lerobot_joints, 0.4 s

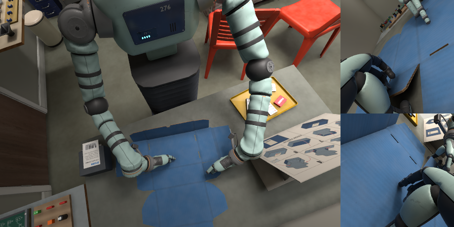R joints 28 22 -23 76 89 -88 -40, 452 -125 11, 1 1 -100, 8 100 1, 61, tips 13 -12 102, 13 88 104, 5 37 63. L joints 47 26 -53 49 124 -49 -66, 539 81 10, 8 -26 -96, -30 91 -27, 28, tips 13 -11 90, 13 -68 91, 5 -37 62. Torso joints 329. Base. Camera 555 -33 803, -38 -1 -93, 25 96 -11
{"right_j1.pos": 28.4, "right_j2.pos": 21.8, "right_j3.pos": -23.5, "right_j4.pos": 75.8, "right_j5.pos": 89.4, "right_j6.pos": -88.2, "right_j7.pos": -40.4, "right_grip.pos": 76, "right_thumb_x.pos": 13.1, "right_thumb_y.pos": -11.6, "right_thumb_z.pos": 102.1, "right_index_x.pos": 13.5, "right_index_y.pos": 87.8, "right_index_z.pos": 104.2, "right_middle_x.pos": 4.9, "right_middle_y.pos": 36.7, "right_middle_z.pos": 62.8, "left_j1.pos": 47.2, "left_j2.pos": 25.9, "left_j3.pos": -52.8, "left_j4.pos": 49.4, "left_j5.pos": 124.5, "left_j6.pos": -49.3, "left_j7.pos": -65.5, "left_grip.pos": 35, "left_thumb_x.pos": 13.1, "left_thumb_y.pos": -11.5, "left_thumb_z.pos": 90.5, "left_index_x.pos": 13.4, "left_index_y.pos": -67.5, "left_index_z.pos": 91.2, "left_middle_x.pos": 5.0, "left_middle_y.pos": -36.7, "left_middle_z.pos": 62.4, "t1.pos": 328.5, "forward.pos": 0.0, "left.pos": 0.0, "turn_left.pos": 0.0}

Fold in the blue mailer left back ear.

{"right_j1.pos": 28.3, "right_j2.pos": 21.0, "right_j3.pos": -23.5, "right_j4.pos": 73.2, "right_j5.pos": 88.5, "right_j6.pos": -87.0, "right_j7.pos": -42.7, "right_grip.pos": 57, "right_thumb_x.pos": 12.0, "right_thumb_y.pos": -4.1, "right_thumb_z.pos": 103.1, "right_index_x.pos": 14.1, "right_index_y.pos": 74.2, "right_index_z.pos": 107.1, "right_middle_x.pos": 4.9, "right_middle_y.pos": 36.4, "right_middle_z.pos": 63.0, "left_j1.pos": 50.5, "left_j2.pos": 28.9, "left_j3.pos": -58.2, "left_j4.pos": 57.4, "left_j5.pos": 121.8, "left_j6.pos": -44.6, "left_j7.pos": -56.8, "left_grip.pos": 35, "left_thumb_x.pos": 13.4, "left_thumb_y.pos": -11.8, "left_thumb_z.pos": 90.4, "left_index_x.pos": 13.3, "left_index_y.pos": -67.0, "left_index_z.pos": 91.4, "left_middle_x.pos": 5.0, "left_middle_y.pos": -36.8, "left_middle_z.pos": 62.7, "t1.pos": 326.7, "forward.pos": 0.1, "left.pos": 0.0, "turn_left.pos": 0.0}
